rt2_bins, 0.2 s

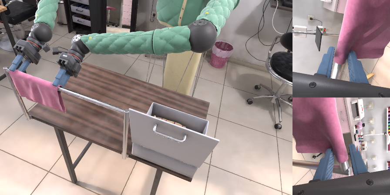R 1052 -238 1065, 87 26 -42, 41 11 91, 30. L 992 -41 1065, 87 26 -42, -41 -12 -91, 27. Camera 1330 587 1653, -62 -38 -69, -60 80 10

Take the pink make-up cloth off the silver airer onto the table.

0 128 128 128 127 128 128 193 128 128 128 128 128 128 200
